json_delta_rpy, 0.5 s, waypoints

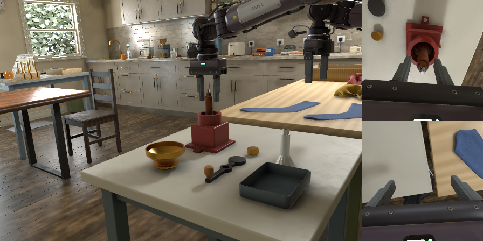R 416 -153 997, 0 0 -100, 0 -100 0, 110. L 635 133 959, -1 0 -100, 99 11 -1, 44. Base. Camera 21 873 1127, 69 -68 -24, -71 -70 -6

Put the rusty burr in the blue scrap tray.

{"right": {"position": {"x": 0.1, "y": -0.1, "z": -0.1}}, "left": {"position": {"x": 0.5, "y": -0.4, "z": -15.6}, "rotation": {"roll": -0.1, "pitch": -0.3, "yaw": 0.0}}, "base": {"forward": 0.0, "left": -0.2, "turn_left": 0.0}}
